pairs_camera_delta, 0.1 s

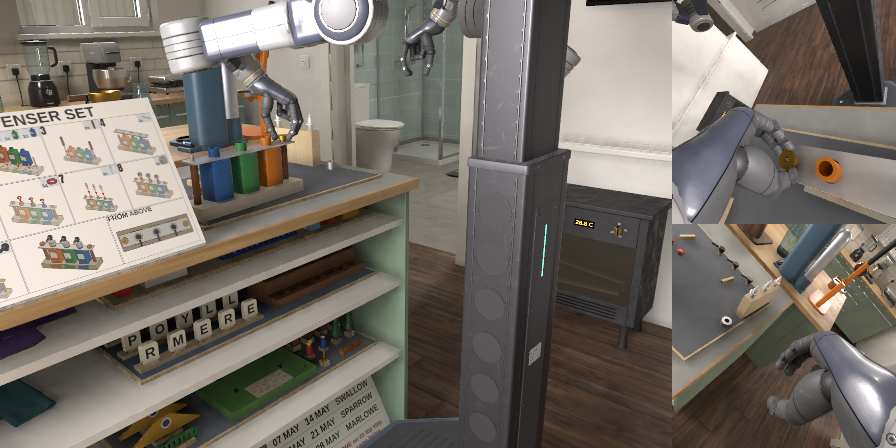R 222 -417 1546, 3 95 31, -87 -13 48, 34, tips 15 22 124, 24 72 126, 6 71 125, -10 40 66, -21 39 59. L -127 -212 1345, 4 95 32, -100 4 2, 18, tips 14 -29 124, 23 -63 125, 6 -62 125, -10 -43 56, -22 -42 51. Base. Camera 1247, -3 -95 -32

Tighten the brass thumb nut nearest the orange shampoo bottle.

R: position x=+0 y=+0 z=+0 grip=+1 thumb thumb_x=+0 thumb_y=+0 thumb_z=+0 index index_x=+0 index_y=+0 index_z=+0 middle middle_x=+0 middle_y=+0 middle_z=+0 ring ring_x=+0 ring_y=+0 ring_z=+0 little little_x=+0 little_y=+0 little_z=-1 | L: position x=+0 y=+1 z=+0 rotation rx=-0.1 ry=-0.3 rz=+0.4 grip=-15 thumb thumb_x=+0 thumb_y=-5 thumb_z=-1 index index_x=+0 index_y=+2 index_z=-1 middle middle_x=+0 middle_y=+3 middle_z=-1 ring ring_x=+0 ring_y=+0 ring_z=+0 little little_x=+0 little_y=+0 little_z=+0 | base forward=+0 left=+0 turn_left=+0.0
